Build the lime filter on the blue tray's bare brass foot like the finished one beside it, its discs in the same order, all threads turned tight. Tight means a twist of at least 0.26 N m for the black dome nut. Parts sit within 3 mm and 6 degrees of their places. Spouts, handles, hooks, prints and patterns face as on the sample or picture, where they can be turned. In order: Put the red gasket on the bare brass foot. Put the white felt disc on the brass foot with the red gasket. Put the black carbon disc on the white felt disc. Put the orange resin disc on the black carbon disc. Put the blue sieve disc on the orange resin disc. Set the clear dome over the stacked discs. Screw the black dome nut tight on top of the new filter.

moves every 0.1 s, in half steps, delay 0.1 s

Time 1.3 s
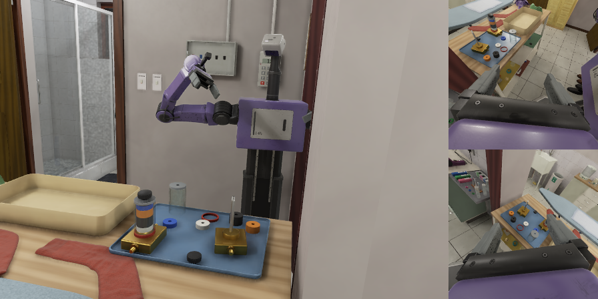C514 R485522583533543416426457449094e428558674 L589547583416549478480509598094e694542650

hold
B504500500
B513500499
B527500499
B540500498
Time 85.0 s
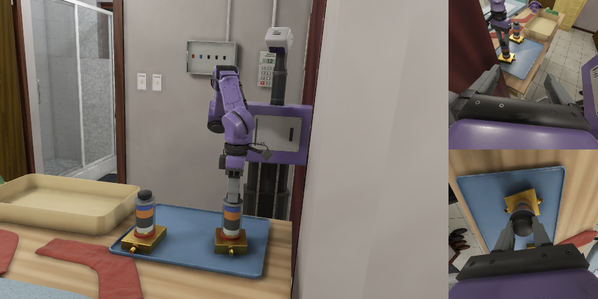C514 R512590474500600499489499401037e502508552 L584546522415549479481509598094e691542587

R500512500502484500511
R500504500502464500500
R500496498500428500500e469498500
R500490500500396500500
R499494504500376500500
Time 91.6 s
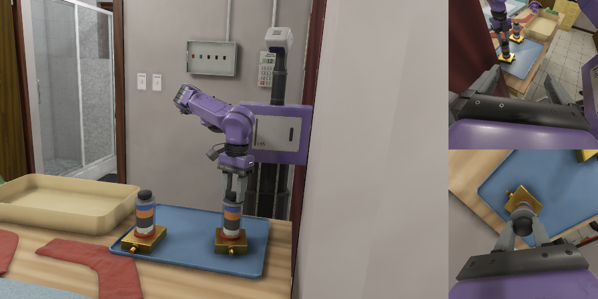C514 R512590474500600499424500565037e470528546 L584547522415549479481509598094e691542587

R500522500502532500500
R500522500502548500500
R500522500502566500500
R500522500500580500500
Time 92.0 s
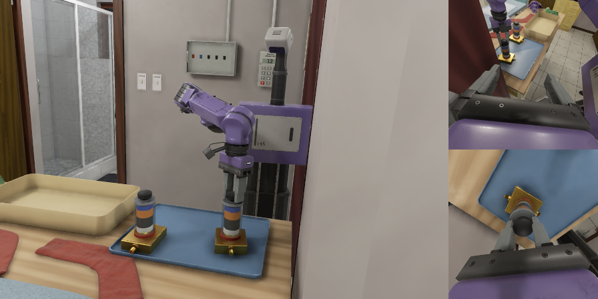C514 R512590474500600499445501583037e472526547 L584546522415549479481509598094e691542587

R498522500500586500500
R500522500500586498500e510488502
R500522500500586498500e508490502
R500522500500586498500e510490502
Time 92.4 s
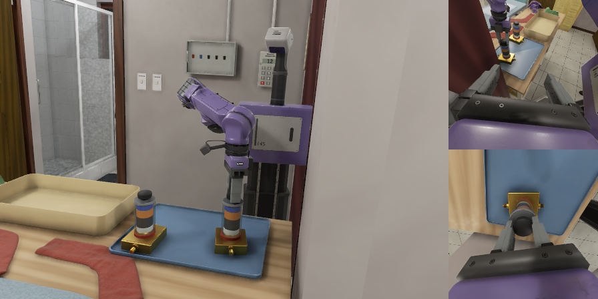C514 R512590474500600499494501600037e474522547 L585547522415549479481509598094e691542587

R500522500500586498500e512488502
R500522500500586498500e514486503
R500522500500588498500e514486503
R500522500500588498500e516486503
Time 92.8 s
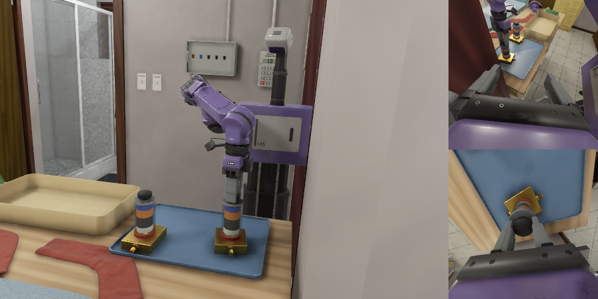C514 R512590474500600499545501589037e477519548 L584546522415549479481509598094e691542587

R500522500500586498500e516486503
R500522500500586500500e518486503
R500522502500586500500
R498522502500586500500
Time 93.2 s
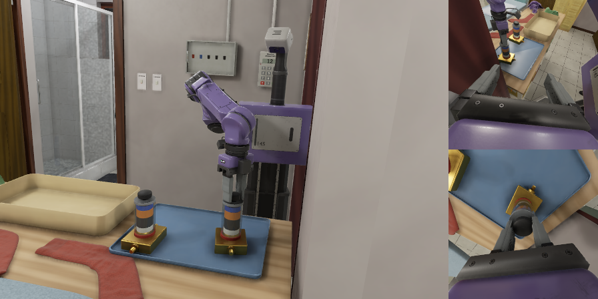C514 R512590474500600500584500554037e481516549 L584546522415549479481509598094e691542587

R500522502500586500500
R500522502500586500500
R500522502500586500500
R500522502500588500500
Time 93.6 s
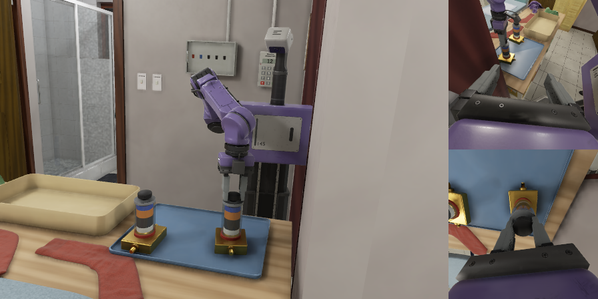C514 R512590474500600499600500505037e485513550 L584547522415549479481509598094e691542587

R500522502500584500500e520494502
R498502498500488500500e496502499
hold
hold
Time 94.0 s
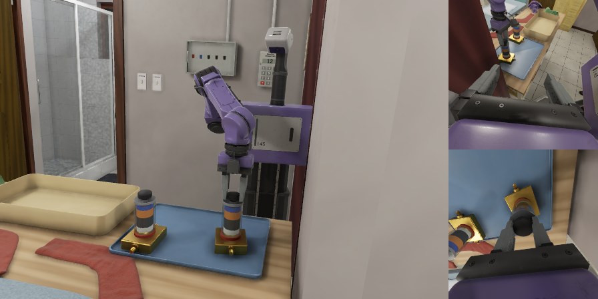C514 R512590474500600499600500492037e486512550 L584547522415549479481509598094e691542587

R498502498
hold
R498504498500500500500
R498512498500508500500
R498520498500522500500
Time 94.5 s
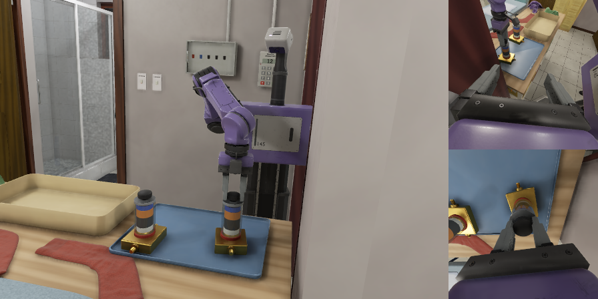C514 R512590474500600499600500495037e486512550 L584546522415549479481509598094e691542587

R498522498500544500500
R498522498500560500500
R498522498500566500500
R498522498500562498500
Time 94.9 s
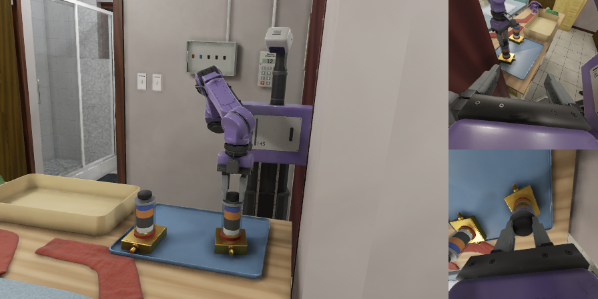C514 R512590474500600499594500467037e489511550 L584546522415549479481509598094e691542587

R498522498500544498500
hold
hold
hold
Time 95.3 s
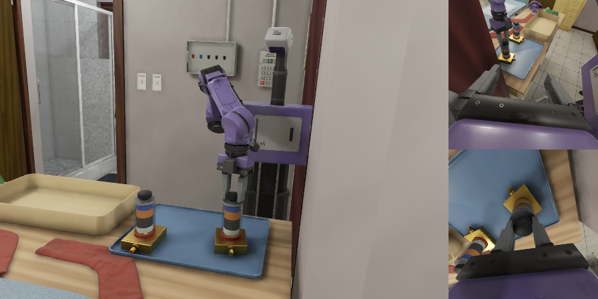C514 R512590474500600498587500451037e491510551 L585546522415549479481509598094e691542587

R501512496502506498533
R500500498502504498500
R498478500500496500500
R497448506498486500500
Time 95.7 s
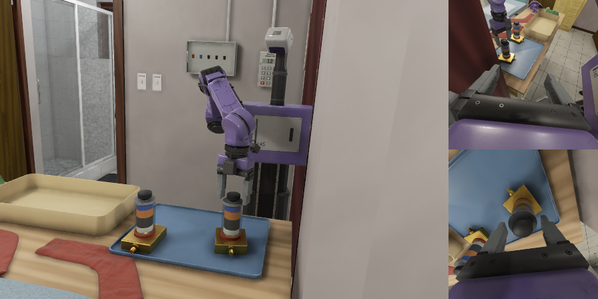C514 R512590473500600500587500451070e491510551 L584547521415549479481508598094e691542587

R498428522498474500500
R499422538500466500500e471462535
R496430554502464500500
R492444562502466500500
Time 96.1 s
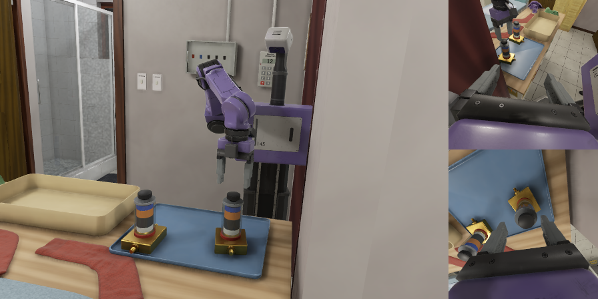C514 R512577479500600499595500468070e487503557 L584546522415549479481509598094e691542587

R492464560502472500500
R492478549500480500500
R496490530500488500500
R499496514
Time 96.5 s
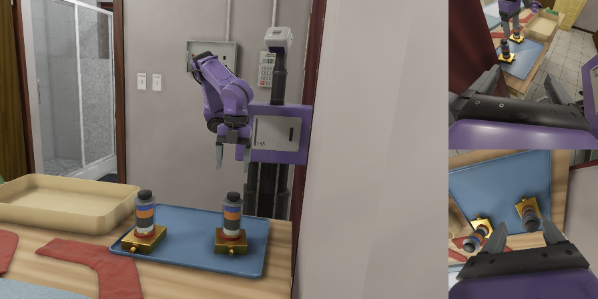C514 R510572488500600498598500481070e482498565 L584547522415549479481509598094e691542587

hold
hold
hold
R500500500
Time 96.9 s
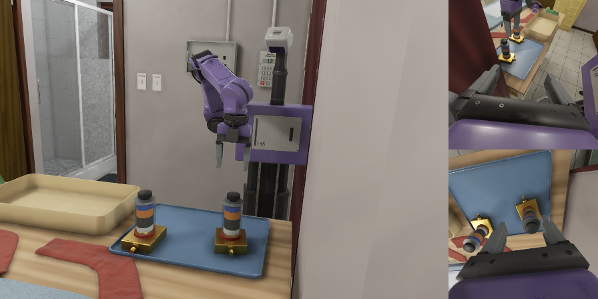C514 R510572488500600499598500482070e482497565 L584547521415549479481509598094e691542587

hold
hold
hold
hold
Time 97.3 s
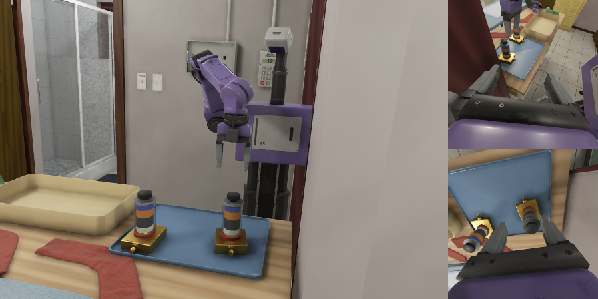C514 R511572488500600499598500482070e482498565 L584547522415549479481509598094e691542587

hold
hold
hold
hold
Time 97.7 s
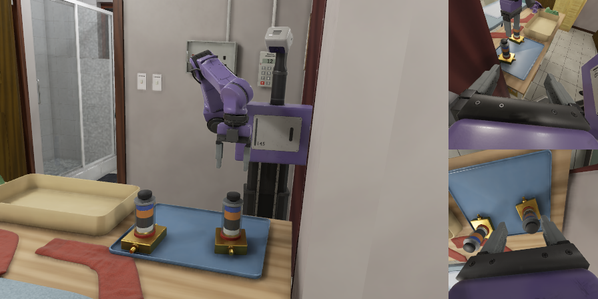C514 R510572488500600499598500482070e482498565 L584547522415549479481509598094e691542587

done
